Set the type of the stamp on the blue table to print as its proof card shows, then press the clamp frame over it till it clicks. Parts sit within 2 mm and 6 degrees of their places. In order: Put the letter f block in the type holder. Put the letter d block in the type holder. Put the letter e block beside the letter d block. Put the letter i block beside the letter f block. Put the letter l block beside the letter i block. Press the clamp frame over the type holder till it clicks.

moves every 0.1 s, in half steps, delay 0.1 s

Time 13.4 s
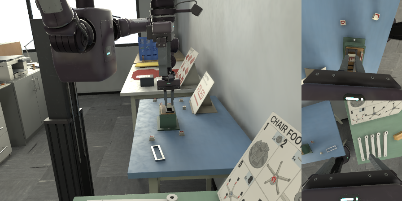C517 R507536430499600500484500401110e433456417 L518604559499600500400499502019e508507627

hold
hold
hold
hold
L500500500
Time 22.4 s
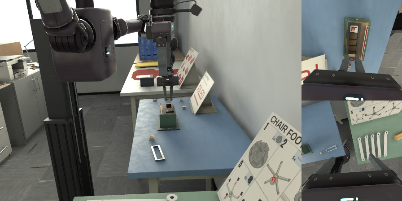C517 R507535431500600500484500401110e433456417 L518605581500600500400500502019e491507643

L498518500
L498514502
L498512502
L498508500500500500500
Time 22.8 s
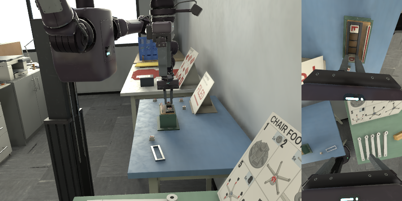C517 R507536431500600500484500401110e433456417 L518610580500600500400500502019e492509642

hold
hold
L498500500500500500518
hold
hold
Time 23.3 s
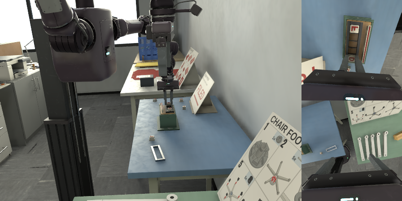C517 R507536431500600500484500401110e433456417 L518610580500600500400500502019e492509642

hold
hold
hold
L498496502
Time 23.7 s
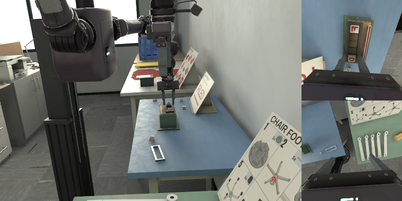C517 R507536431500600500484500401110e433456417 L518610580500600500400500502037e493509641

L498482502
L501468506
L511468535500498500500
L521476566500496500500
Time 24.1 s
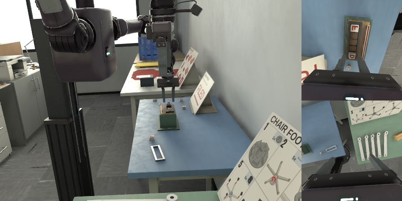C517 R507536430500600500484500401110e433456417 L519606582500600500400500502037e491508643

L529492594500496500500
L533508611500496500500
L536516618500494500500
L536518616500494500500
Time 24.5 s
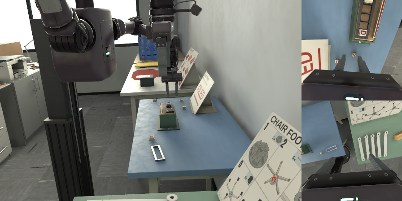C517 R507535431500600500484500401110e433456417 L526605604500600500400500498037e477510650

L537518614502494500500
L537516612502494498500
L535518614500496498500
L533518613500496498500
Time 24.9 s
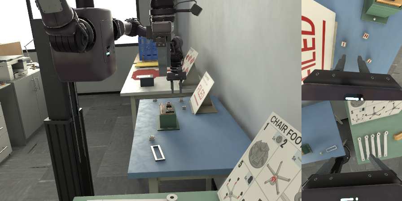C517 R507535431500600500484500401110e433456417 L535610629500600500400500494037e471511652

Re503498503 L535522612502494498500e531494490
L535528606502494500500e547498483
L528532578
L511540543500498498500
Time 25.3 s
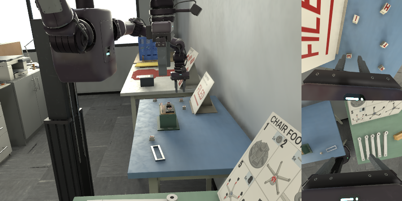C517 R507536431500600500484500401110e433456417 L542616654499600500401499490037e476511650

L504530517
L497516503
L497504497
hold
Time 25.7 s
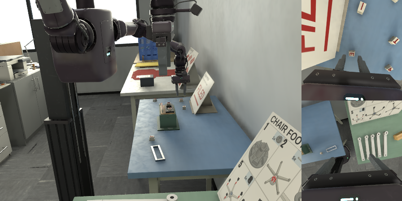C517 R507535431500600500484500401110e433456417 L544622657500600500401500489037e481512648

hold
hold
L498498498
hold
L497496495
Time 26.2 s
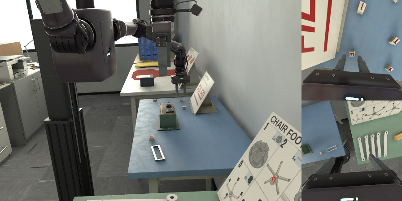C517 R507535431500600500484500401110e433456417 L544622657500600500401500489037e481512648

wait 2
L498498498
hold
L498500498
L498516500502498500500
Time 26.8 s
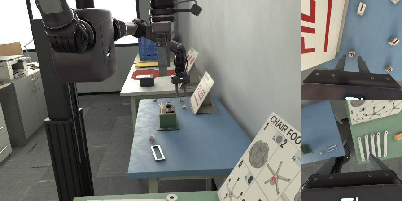C517 R507535431500600500484500401110e433456417 L544622657500600500401500489037e481512648

L498532502
L500536502
L498530500500500500500
L498516498
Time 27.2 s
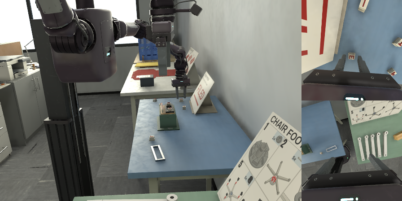C517 R507535431500600500484500401110e433456417 L544628657500600500401500489037e484514647

L498502498
hold
L496496499500500500463
hold
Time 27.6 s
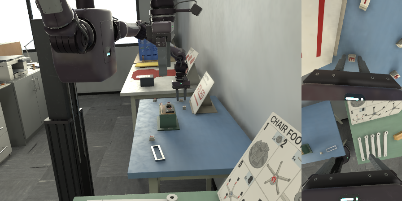C517 R507535431500600500484500401110e433456417 L544630657500600500401500488037e485515646

hold
hold
hold
hold
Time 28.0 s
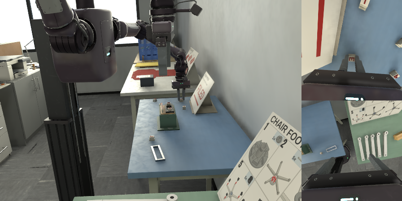C517 R507535431500600500484500401110e433456417 L544630657499600500401499488019e485515646

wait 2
L497480493
L494460482
L483448447500502500500
L470446412500506500500
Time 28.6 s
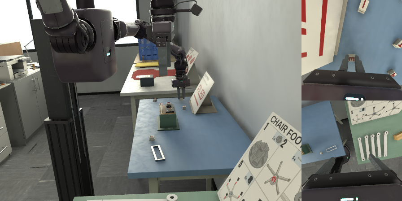C517 R507535431499600500484500401110e433456417 L544626656500600500401500488019e482514647

L464448392500506500500
L464456384500506500500
L464460382500506500500
L462462381500504502500
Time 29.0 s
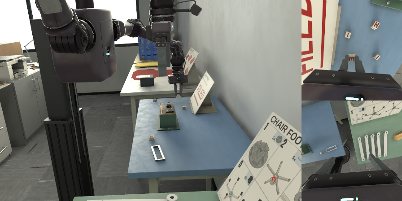C517 R507535431500600500484500401110e433456417 L537615633500600501400501493019e473512651

L460464381498504502500
L460464381498506502500e531490490
L462462383500506500500e545486483
L462462381500506500500e556486475
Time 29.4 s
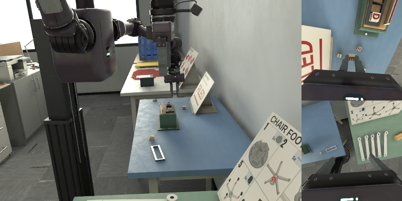C517 R507535431500600500484500401110e433456417 L528607607500600500400500497019e475511650

L462468383500506502500e569486466
L464476390500506502500e576486459
L473498416e563490462
L481518447498502500500
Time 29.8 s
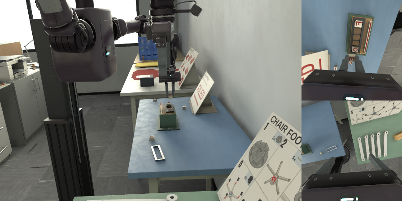C517 R507536431500600500484500401110e433455417 L520600582500600501400500501019e490508643

L491520478
L495514497
L500508502
hold
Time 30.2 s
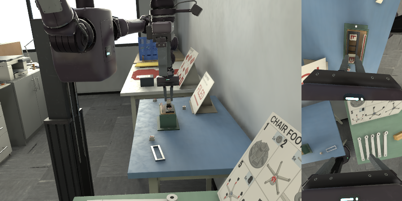C517 R507536430500600500484500401110e433456417 L518604575500600500400500502019e496508639

hold
hold
hold
hold
